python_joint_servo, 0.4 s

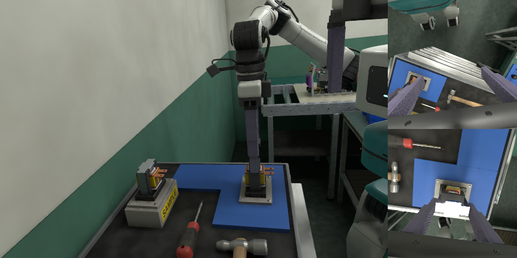R joints 133 22 -121 88 -50 82 82, 470 -115 136, 0 0 -100, -50 -87 0, 69. L joints 151 22 -111 88 -36 99 -121, 362 91 288, 0 0 -100, 0 100 0, 128. Torso joints 379. Base. Camera 755 446 429, -22 -91 -35, -95 28 -12
right.servo_j([2.320, 0.382, -2.120, 1.530, -0.866, 1.429, 1.425])
right.gripper.move(0.069)
left.servo_j([2.627, 0.376, -1.944, 1.530, -0.621, 1.722, -2.106])
left.gripper.move(0.128)
torso.move(0.379)
base.move(0.000, 0.000, 0.000)

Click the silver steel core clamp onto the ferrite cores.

right.servo_j([2.274, 0.391, -2.144, 1.585, -0.913, 1.350, 1.453])
right.gripper.move(0.060)
